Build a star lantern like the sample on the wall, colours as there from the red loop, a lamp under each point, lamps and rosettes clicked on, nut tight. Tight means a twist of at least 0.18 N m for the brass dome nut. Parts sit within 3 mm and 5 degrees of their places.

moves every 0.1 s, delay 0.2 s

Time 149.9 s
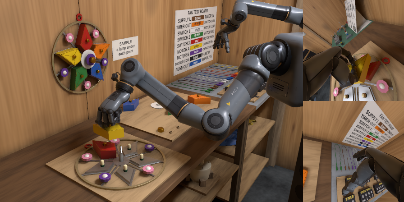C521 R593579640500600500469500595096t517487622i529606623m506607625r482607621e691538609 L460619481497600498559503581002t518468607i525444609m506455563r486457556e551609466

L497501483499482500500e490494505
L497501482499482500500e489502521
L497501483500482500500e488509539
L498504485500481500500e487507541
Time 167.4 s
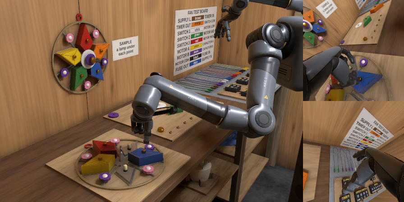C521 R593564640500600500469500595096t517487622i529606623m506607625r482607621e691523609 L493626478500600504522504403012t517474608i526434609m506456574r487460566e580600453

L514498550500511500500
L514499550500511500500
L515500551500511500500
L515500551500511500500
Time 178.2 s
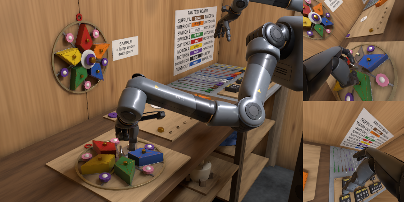C521 R593564640500600500469500595096t517487622i529606623m506607625r482607621e691523609 L481624462499600503527503404012t517474607i526434609m506456574r487460566e570593450

L523500550500512500500
L523500550501512500500
L523500550501512499500
L524500550500511499500
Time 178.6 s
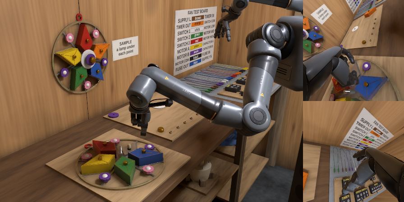C521 R593564640500600500469500595096t517487622i529606623m506607625r482607621e691523609 L492622483499600502510502401012t517474607i526434609m506456575r487460566e576598452

L523500549500511500500e503500499
L523500550500512500500e500497496
L523500549500512499500e496500502
L523499549501511499500
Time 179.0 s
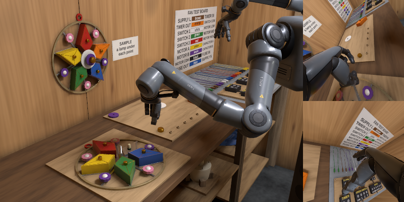C521 R593564640500600500469500595096t517487622i529606623m506607625r482607621e691523609 L502622502500600502495502400012t517474607i526434609m506456575r487460566e578600454

L523499550501511500500
L523500550500511500500
L523499549500512500500
L523499549500512500500
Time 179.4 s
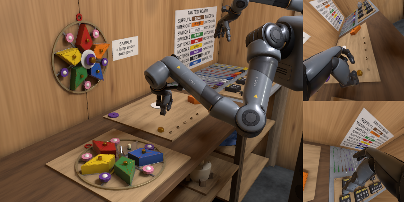C521 R593564640500600500469500595096t517487622i529606623m506607625r482607621e691523609 L514622525501600502475502403012t517474607i526434609m506456575r487460566e576601457

L523500549500511500500
L523500550500511500500
L524499550501512500500
L524499549501511500500
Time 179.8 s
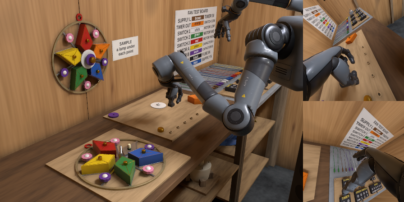C521 R593564640500600500469500595096t517487622i529606623m506607625r482607621e691523609 L525623546501600500459501409012t517474607i526434609m506456575r487460566e569603463

L523499549500511500500e481505532
L523499549500511500500e481505536
L524499550500511500500
L524499550501512500500
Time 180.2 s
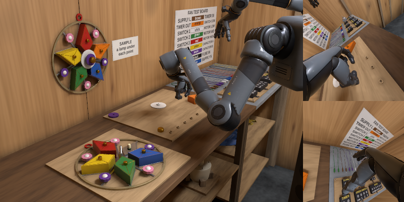C521 R593564640500600500469500595096t517487622i529606623m506607625r482607621e691523609 L536623568501600500444500417012t517474607i526434609m506456575r487460566e561605476

L524499549501512500500
L524500549501511500500
L523501549500511501500
L523503549500511501500
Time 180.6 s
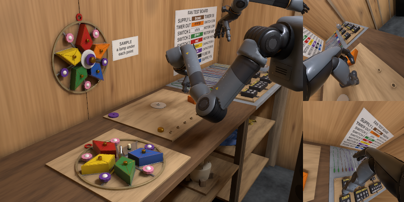C521 R593564640500600500469500595096t517487622i529606623m506607625r482607621e691523609 L546623586501600499432500427012t517474607i526434609m506456575r487460566e553605493

L522508547501511500500e501496545
L520516541501511500500
L516522531501509500500
L509522517501505500500
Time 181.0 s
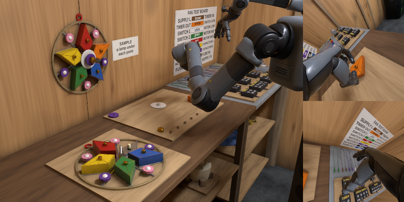C521 R593564640500600500469500595096t517487622i529606623m506607625r482607621e691523609 L558625609500600498419499441012t517474607i526434609m506456575r487460566e551603514

L504516506501502500500
L501508501
hold
hold
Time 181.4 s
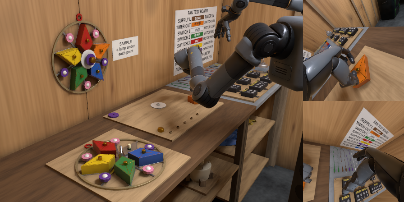C521 R593564640500600500469500595096t517487622i529606623m506607625r482607621e691523609 L562633616500600499415499447012t517474607i526434609m506456575r487460567e553602522

hold
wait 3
L500506499
L500511500500501499500
L500513500
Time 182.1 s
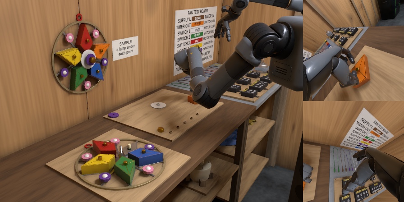C521 R593564640500600500469500595096t517487622i529606623m506607625r482607621e691523609 L561634616500600499415499447012t517474607i526434609m506456575r487460566e553602521

L500512500500500500500t500497500i500503500
L500508500t500495500i500505500
L500503500
Li500505500
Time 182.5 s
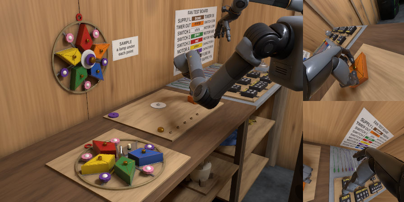C521 R593564640500600500469500595096t517487622i529606623m506607625r482607621e691523609 L561639615501600499415500448012t517473607i526435609m506456575r487460566e554603521

Li500505500
Lt500499500i500505500
Lt500498500i500505500
Lt500500499i500501499
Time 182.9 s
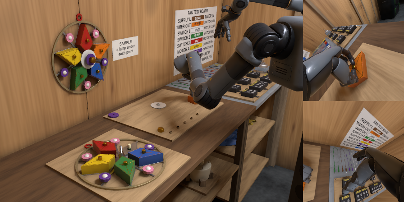C521 R594564640500600500469500595096t517487622i529606623m506607625r482607621e691523609 L561640616500600499415500448004t517469608i525441609m506456575r487460566e554603521

Lt501498499i500502498m500500498r500500498
Lt501495497i500504496m500500497r500500497
Lm500500497
Lt501494498i500506498m500500497r500500497
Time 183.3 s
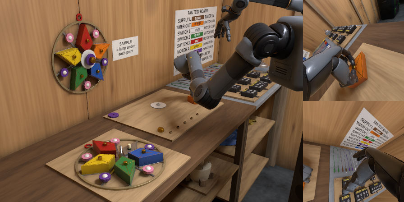C521 R594564640500600500469500595096t517487622i529606623m506607625r482607621e691523609 L561640616500600499415500448003t517469607i525443609m506456574r487460565e554603521

Lm500500497r500500497
L501498500m500500497
L500489500t501494498m500500497r500500497
L499477498m500500497
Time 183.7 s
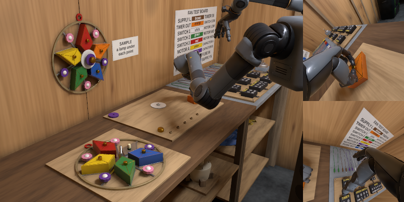C521 R594564640500600500469500595096t517487622i529606623m506607625r482607621e691523609 L561640616500600499415500447002t517468607i525444609m506456570r487460562e554603521

L496465492500496500500
L491459484500492500500m500500497r500499498
L483465472500489500500
L477477462500486499500e499505466
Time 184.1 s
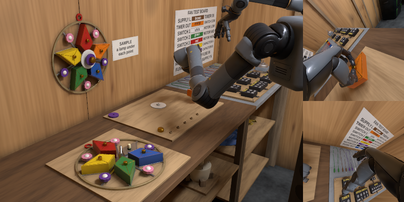C521 R594564640500600500469500595096t517487622i529606623m506607625r482607621e691523609 L560628614500600499417500444002t517468607i525444609m506456566r487459559e553602520

L473488456500485499500m500499498r500499499e504508459
L472496455500485499500
L472500455500484500500
L472500455500484500500
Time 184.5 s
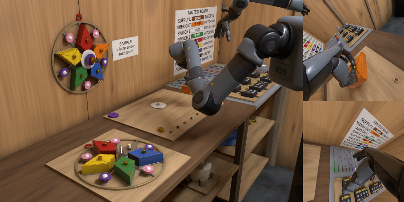C521 R593564640500600500469500595096t517487622i529606623m506607625r482607621e691523609 L550619597501600500430501428002t517468607i525444609m506455564r487458557e551604506

L472500455500485500500
L472501454500485500500
L472501454499485499500
L472501454499485499500e519501472
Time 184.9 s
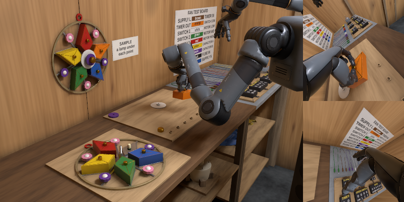C521 R593564640500600500469500595096t517487622i529606623m506607625r482607621e691523609 L536619578501600501449502414002t517468607i525444609m506455563r487458557e555605487

L472501455500485500500
L473501455500484500500
L473500455500484500500
L473500455500485500500
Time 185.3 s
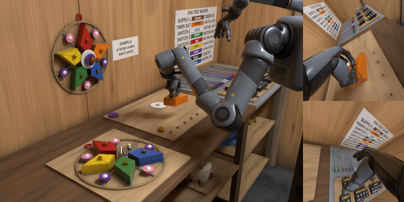C521 R593564640500600500469500595096t517487622i529606623m506607625r482607621e691523609 L523619559501600502470502405002t517468607i525444609m506455563r487458557e563606474

L473500455499485500500
L472501454499485500500
L472501454500485500500
L473500455500485501500
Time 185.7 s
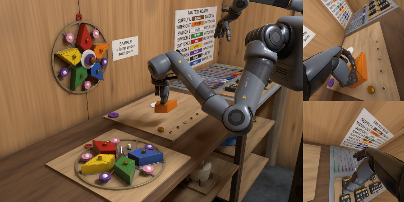C521 R593564640500600500469500595096t517487622i529606623m506607625r482607621e691523609 L511619540501600502493503400002t517468607i525444609m506455563r487458557e569604465

L473500455500484501500
L473500455500484500500e505498495
L473500455500485500500
L473500456500485500500
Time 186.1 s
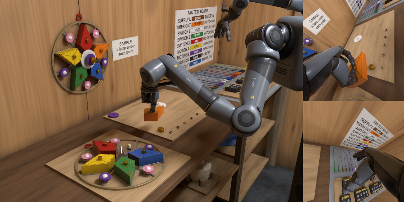C521 R593564640500600500469500595096t517487622i529606623m506607625r482607621e691523609 L498619520500600503517503402002t517468607i525444609m506455563r487458557e574603460

L473502456500485501500
L474505456500485501500
L476511459499485500500
L479516466499487500500
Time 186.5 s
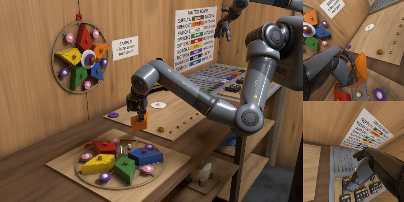C521 R593564640500600500469500595096t517487622i529606623m506607625r482607621e691523609 L486619504499600504536504407002t517468607i525444609m506455563r487458557e574601458

L487518479500491501500
L494516491
L499509498
L501503500499499500500
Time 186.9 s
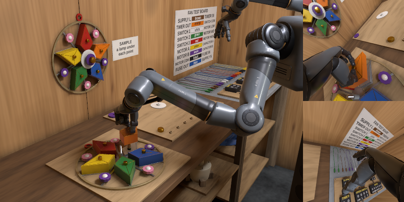C521 R593564640500600500469500595096t517487622i529606623m506607625r482607621e691523609 L477626489498600504554504416002t517468607i525444609m506455563r487458557e573601457

hold
hold
hold
hold
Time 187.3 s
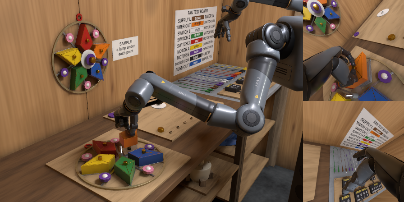C521 R593564640500600500469500595096t517487622i529606623m506607625r482607621e691523609 L477628489498600503554504416002t517468607i525444609m506455563r487458557e574601457

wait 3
L500506501501502501500
L500513501501503501500
L500517501501503500500
L500517501501502500500
L500515500501501501500i500506496r500499499
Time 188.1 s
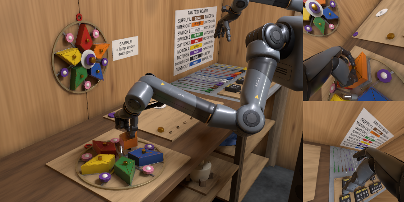C521 R594564640500600500469500595096t517487622i529606623m506607625r482607621e691523609 L477631489497600504552505415002t517468607i525444609m506455563r487458557e574602458

L501512500
L501507500
hold
hold
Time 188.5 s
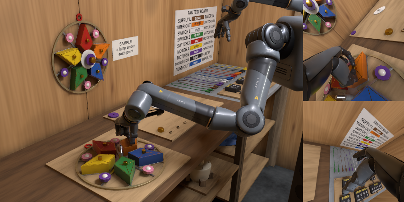C521 R593564640500600500469500595096t517487622i529606623m506607625r482607621e691523609 L477637489497600505551506414002t517468607i525444609m506455563r486457556e575603459

hold
L500500500t501497499i500503498
L500499500t499500500i500501500
Lt500501500i500499500
Lt500502500i500498500
Lt500502500i500497500
Lt500503500i500497500
Lt501505500i501493500m500501504r500502504
Lt501503501m500502507r500503506
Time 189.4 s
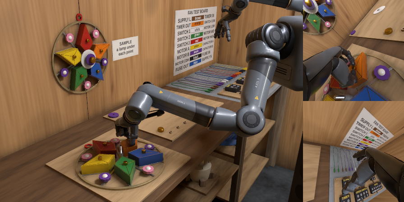C521 R593564640500600500469500595096t517487622i529606623m506607625r482607621e691523609 L477638489497600505551506414005t516470607i525442609m506455563r486457556e575603459

Lt501501501m500501508r500503507
L500496500t500502500i500495500m500500507r500501506
L501486502500501500500t500504500i500495500m500500505r500500504
L502476509500502500500m500500503
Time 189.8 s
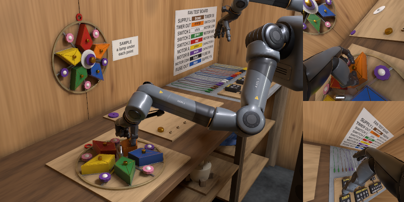C521 R593564640500600500469500595096t517487622i529606623m506607625r482607621e691523609 L477638489497600505551506414012t517474607i526435609m506456568r487459561e575603459

L505470521499504499500r500500501e492498501
L507470533499506499500r500500501
L509479543500507500500
L510489548500507500500
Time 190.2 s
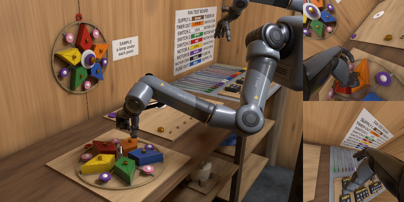C521 R593564640500600500469500595096t517487622i529606623m506607625r482607621e691523609 L478629493497600505548505412018t517478608i526430609m506456574r487460566e574602458

L511495550499508499500
L511498550499508499500
L511499550500507500500
L511500550500507500500
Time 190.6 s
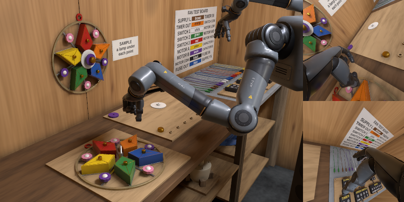C521 R594564640500600500469500595096t517487622i529606623m506607625r482607621e691523609 L483623513498600504538504408018t517478608i526430609m506456575r487460566e570603462

L511500551500507500500
L511499551500507500500
L512499551500507500500
L511499550499507500500e486504524
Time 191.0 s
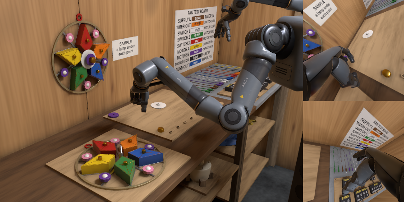C521 R594564640500600500469500595096t517487622i529606623m506607625r482607621e691523609 L489623535499600503528503404018t517478608i526430609m506456575r487460566e566604469

L511499550499507500500
L512500551500507500500
L512500551500507500500
L512499551500507500500
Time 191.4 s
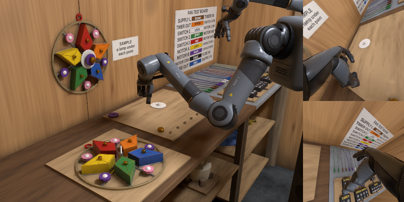C521 R593564640500600500469500595096t517487622i529606623m506607625r482607621e691523609 L495623557500600501517502402018t517478608i526430609m506456575r487460566e559606479

L511499551500507500500
L511501551500507500500
L512505550500507500500
L511511546500507500500
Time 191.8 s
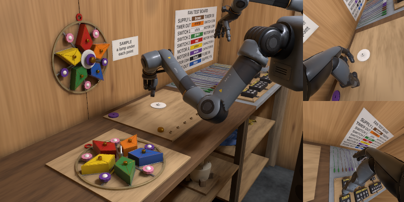C521 R593564640500600500469500595096t517487622i529606623m506607625r482607621e691523609 L500623579500600501507501400018t517478608i526430609m506456575r487460566e553605491

L509520538500506500500
L507525528500505500500
L504523515500504500500
L501516505
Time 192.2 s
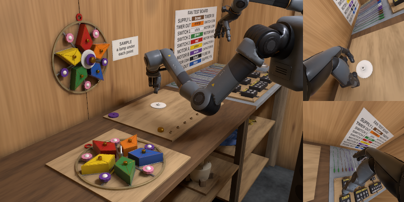C521 R594564640500600500469500595096t517487622i529606623m506607625r482607621e691523609 L506628599501600499497499400018t517478608i526430609m506456575r487460566e550603505

L501508500
hold
hold
L500500500
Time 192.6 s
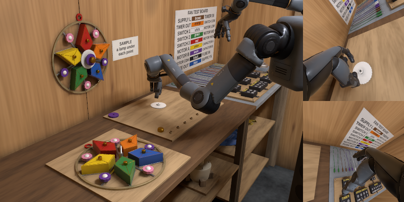C521 R593564640500600500469500595096t517487622i529606623m506607625r482607621e691523609 L507635603501600499493499400018t517478608i526430609m506456575r487460567e551603507

hold
hold
hold
L500506500
L500513500
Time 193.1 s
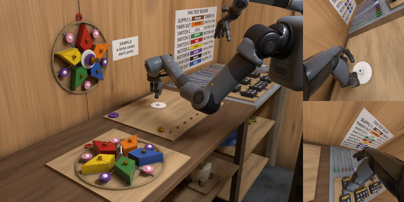C521 R593564640500600500469500595096t517487622i529606623m506607625r482607621e691523609 L507635602501600499493499400018t517478608i526430609m506456575r487460567e551603507

L500519500
L500521500
L500520500
L500516500t500497500i500503500
